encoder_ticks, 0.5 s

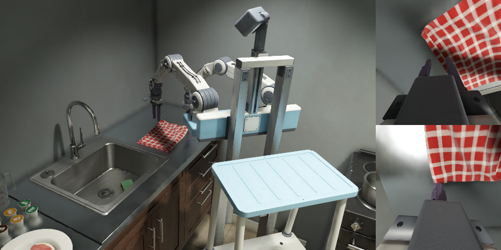R joints -33 70 65 0 42 -100, 753 123 968, 5 3 -100, 72 69 5, 0. L joints 14 67 69 0 44 -79, 809 322 985, 1 1 -100, -90 -43 -1, 37. Torso joints 915. Camera -1027 664 1886, 85 -26 -45, -28 -96 3
1671,2847,2788,2047,2522,905,0,2212,2807,2833,2045,2546,1148,37,915

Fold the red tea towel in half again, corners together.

1670,2897,2752,2049,2519,905,0,2142,2932,2594,2045,2648,988,37,915
